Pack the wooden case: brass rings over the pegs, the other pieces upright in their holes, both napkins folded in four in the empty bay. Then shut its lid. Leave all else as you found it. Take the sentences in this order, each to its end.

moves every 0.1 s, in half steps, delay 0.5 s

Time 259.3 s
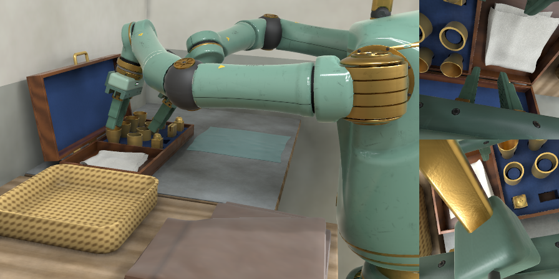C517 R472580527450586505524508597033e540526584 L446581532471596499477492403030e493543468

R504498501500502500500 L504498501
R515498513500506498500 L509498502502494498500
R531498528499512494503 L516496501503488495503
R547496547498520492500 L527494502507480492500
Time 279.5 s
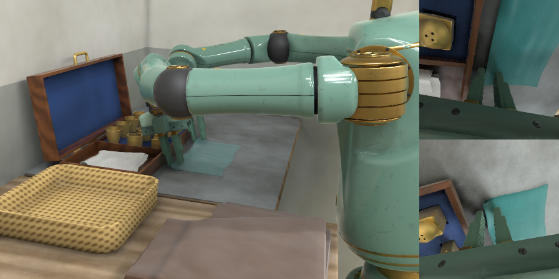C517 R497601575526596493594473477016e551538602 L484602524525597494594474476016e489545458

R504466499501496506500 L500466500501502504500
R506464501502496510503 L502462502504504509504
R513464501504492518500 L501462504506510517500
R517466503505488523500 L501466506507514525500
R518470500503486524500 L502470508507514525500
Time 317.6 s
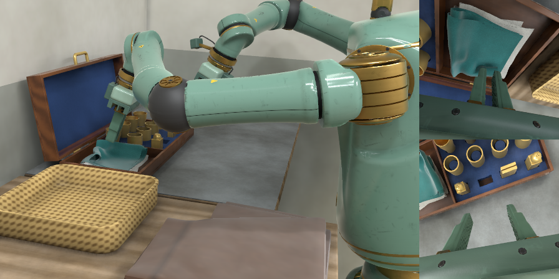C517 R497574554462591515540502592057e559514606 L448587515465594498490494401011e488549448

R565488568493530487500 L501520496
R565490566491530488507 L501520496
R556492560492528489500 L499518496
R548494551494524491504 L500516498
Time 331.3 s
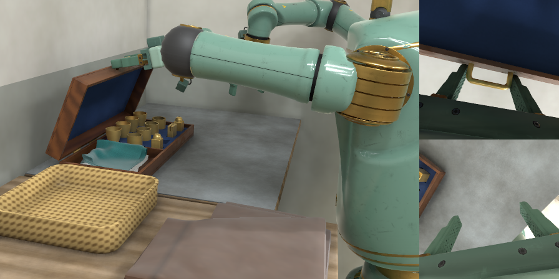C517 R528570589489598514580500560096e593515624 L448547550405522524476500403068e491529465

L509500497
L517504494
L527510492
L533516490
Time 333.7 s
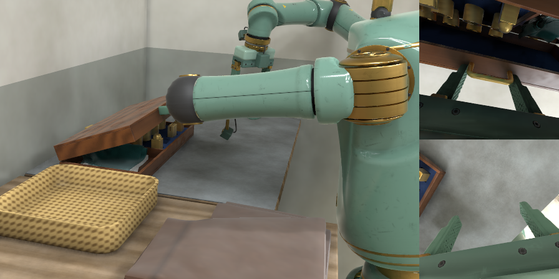C517 R529570589489598514580500560096e593515624 L475572543404518523476500403067e494550468

L512534498502500499500
L509534497503500501496e506518504
L506530498e506514504
L502518499500500500496e503508503
L496488501
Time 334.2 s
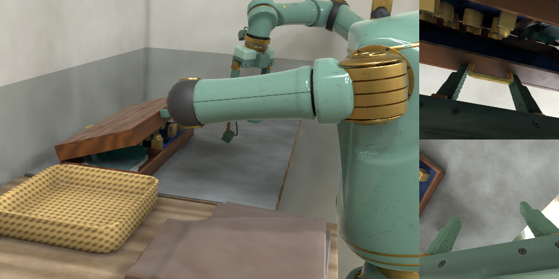C517 R528570589489598514580500560096e593515624 L477575543404517523476500403067e495554468

L496482499500500500496
L496490499
L500500500500500500496
hold
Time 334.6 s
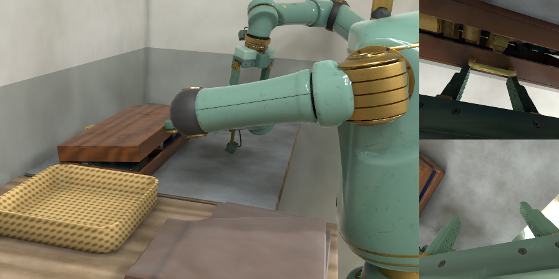C517 R529570589489598514580500560096e593515624 L479582542404517524476501403056e496557469

L503500501500500500496
L502502499
L502506499500500500496
L504508499
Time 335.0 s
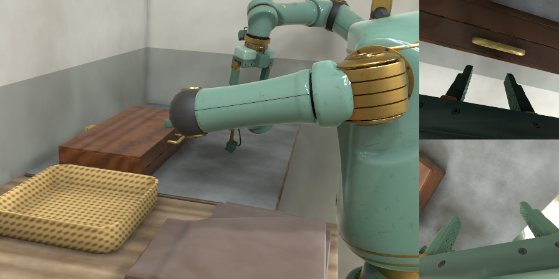C517 R528570589489598514580500560096e593515624 L478580542404517524476501403048e495556469

L504510499500500500496
L504510499
L502510499499500503496
L503510501
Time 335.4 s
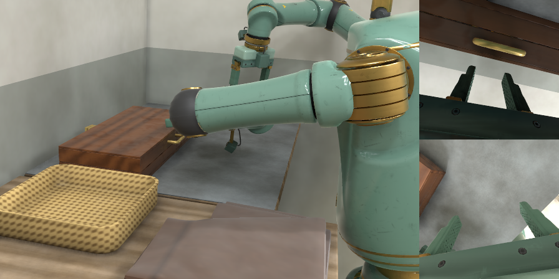C517 R528570589489598514580500560096e593515624 L478580542404517524476501403040e496556469

L504512499500500500496
L504512499
L502510499500500500496
L500498500
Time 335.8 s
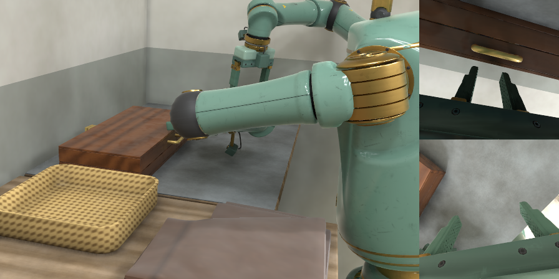C517 R528570589489598514580500560096e593515624 L479583542404517524476501403032e496558469

L499498498499500498496
hold
L502500499500500500496
hold
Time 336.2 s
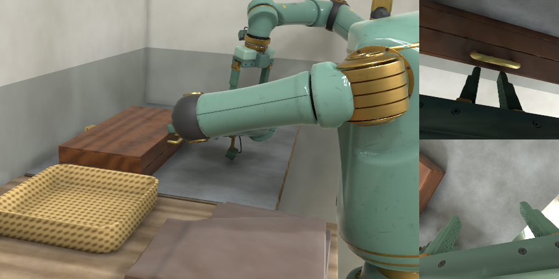C517 R529570589489598514580500560096e593515624 L479584542404516524476500403024e497559469

L500500500500500500496
hold
L499498498502500499497
hold
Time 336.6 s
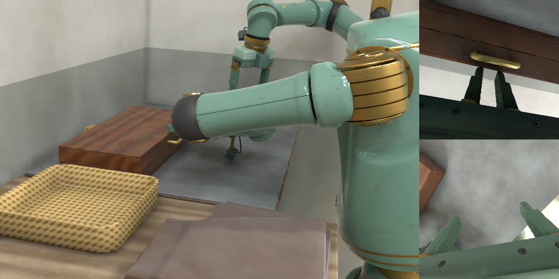C517 R528570589489598514580500560096e593515624 L479584542404516524476500403016e497559469

L502498499500500500497
L502498499500500500516
L506498498
L511498496501500502526
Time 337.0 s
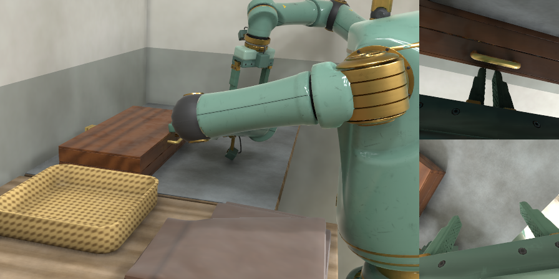C517 R528570589489598514580500560096e593515624 L479584542404516524476500403009e497559469

L521496494
L528496494499500504526
L529502492500500506500
L527512492501500504518
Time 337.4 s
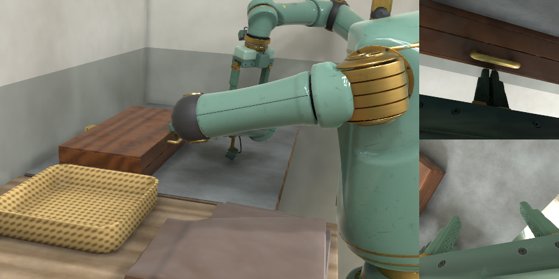C517 R528570589489598514580500560096e593515624 L479584542404516524476501403025e497559469

L523518492
L517518494501498502509
L511516496
L508514497
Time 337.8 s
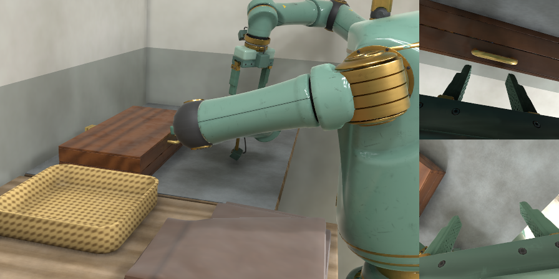C517 R528570589489598514580500560096e593515624 L484584541404514524476500403068e499564469

L506508498
hold
hold
hold
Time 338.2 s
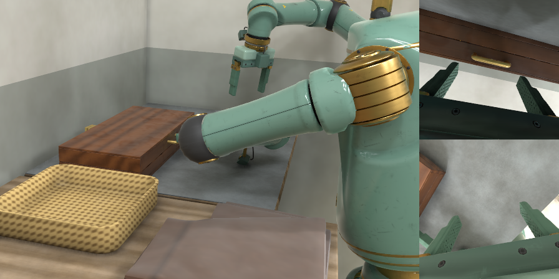C517 R528570589489598514580500560096e593515624 L488587540404513524476500403096e501570468

hold
hold
L502498499500502500500 B500499501
L504498501 B501498504
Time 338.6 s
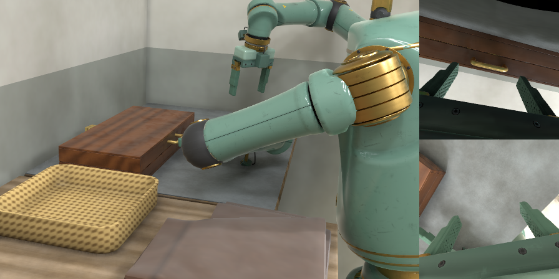C517 R528570589489598514580500560096e593515624 L489589540404512523476500403096e502571468

L510498503500504500500 B503496507
L512500504500504500500 B504494511
L515500505500506500500 B505492514
L517500507500506500500 B506490516
L519498506500508500500 B507488518
L521500508500508500500e498492507 B507487521
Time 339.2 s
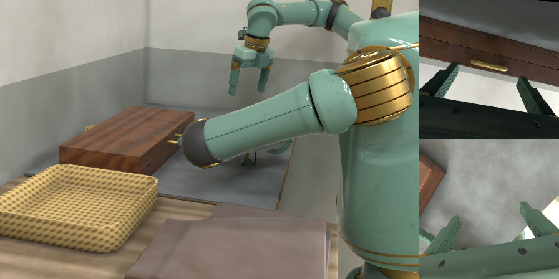C517 R527570589489598514579500561096e591515625 L489589540404512524476500403096e501571468

L523498508500508500500 B508487522
L523498508500510500500 B508487523
L523498508500510500500 B509486524
L523498509500508500500 B509486524
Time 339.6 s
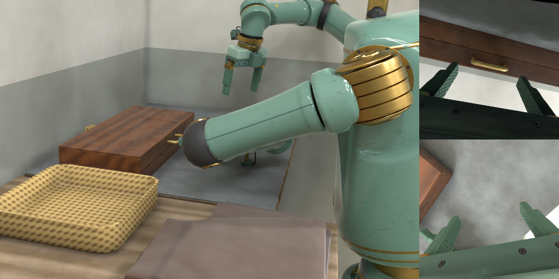C517 R522570590488598513576500564096e584515628 L489589540404513524476500403096e502571468

L523500509500508500500 B508486522
L522500508500508500500 B507487521
L522498506500508500500 B507488520
L519498505500508500500 B507490518
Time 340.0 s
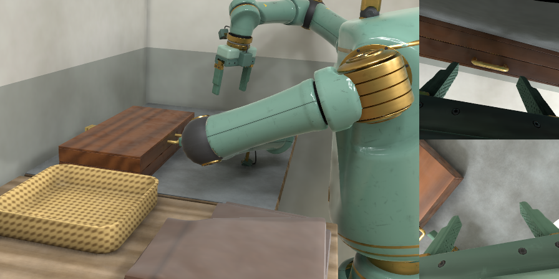C517 R514570590487598513572500569096e574515633 L489589540404512524476500403096e502569469

L515498506500506500500 B506491515
L513498504500504500500 B505493512
L511498505500504500500 B503494510
L506498501 B502496506
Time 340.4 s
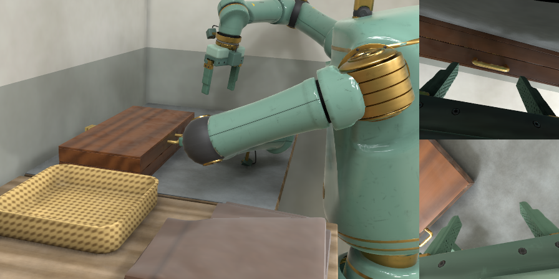C517 R507570590487598512568500574096e563515636 L489589540404513524476500403096e502569469

hold
hold
hold
R483498492502496502497
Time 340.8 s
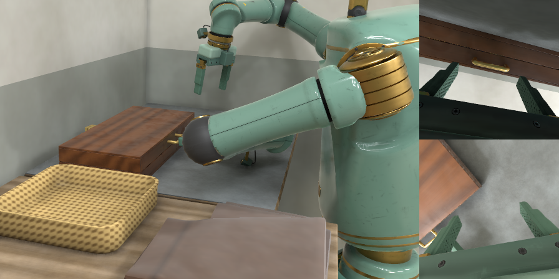C517 R502570589486598511565500576096e557515638 L489589540404513524476500403096e502569469

R464498482502492504493
R440498473503490508500
R425498467505486509494
R415496462507484511500
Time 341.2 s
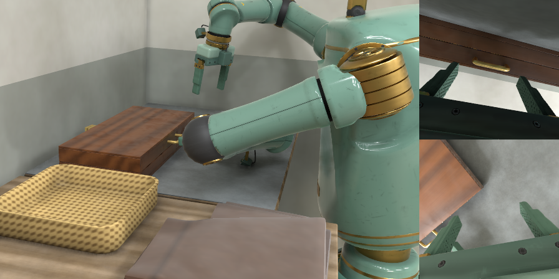C517 R501570589486598511564500577096e556515638 L489589540404513524476500403096e502569469

R408496459507482511495
R406496457505482511500
R406496457505482511494
R406496459506482513500
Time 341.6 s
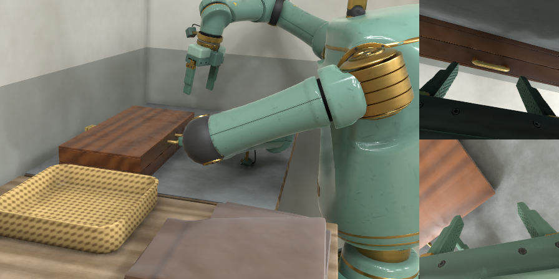C517 R490569584482597513559501581083e548514632 L489589540404513524476500403096e502569469

R407498461506482513496
R405506463505482511500
R403510467505484511497
R404518473503484512500
